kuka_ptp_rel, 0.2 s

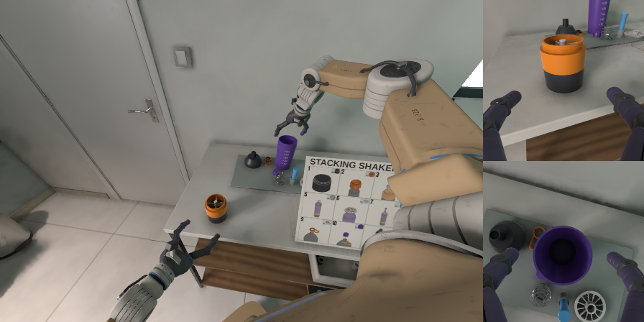R joints 117 51 -128 56 -63 10 -146, 529 -593 202, 37 -19 -91, -46 -89 0, 107, tips 0 -62 146, 0 61 147. L joints 14 12 -51 93 -12 -12 108, 399 -81 48, 53 -82 -24, -84 -54 0, 104, tips 0 61 146, 0 -60 147. Torso joints 516. Base. Head -33 39. Camera 92 -49 576, 65 -42 -63, -54 -84 0

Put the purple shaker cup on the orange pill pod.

R: PTP_REL {A1 -0.26, A2 0.51, A3 0.22, A4 0.89, A5 0.45, A6 -0.97, A7 0.73}
R: GRIP(107.3)
L: GRIP(104.4)
